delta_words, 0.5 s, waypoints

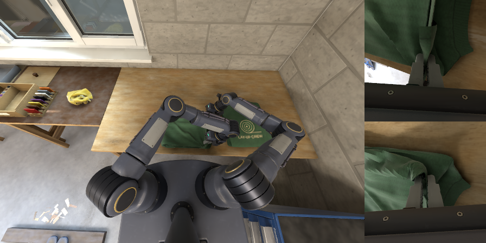R 159 785 472, -47 88 1, 88 47 -3, 7. L 147 786 285, -42 91 1, 91 42 -3, 5. Base. Head -2 61. Camera 1583, 0 88 48, 100 0 0

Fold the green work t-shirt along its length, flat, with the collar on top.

R right 0 tipaway 0 open 21 L right 0 tipaway 0 open 22 B500500500 E500500
